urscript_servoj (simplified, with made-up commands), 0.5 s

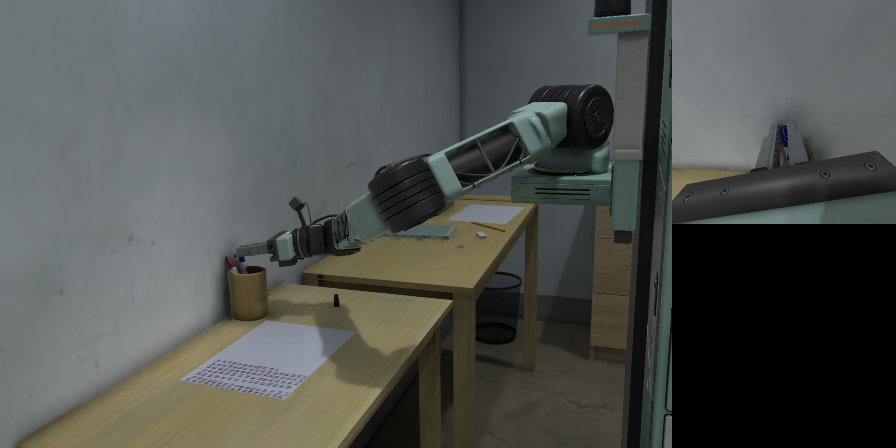R joints -59 103 -64 104 21 -66 -106, 873 16 144, 96 26 -14, 25 -97 -6, 11. Torso joints 741. Camera 110 1148 498, 42 -88 -22, -91 -42 -5
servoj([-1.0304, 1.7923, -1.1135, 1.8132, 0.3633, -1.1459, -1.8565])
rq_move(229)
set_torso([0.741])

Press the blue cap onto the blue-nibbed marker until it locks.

servoj([-1.0299, 1.7974, -1.0994, 1.8085, 0.3260, -1.1361, -1.8435])
rq_move(254)
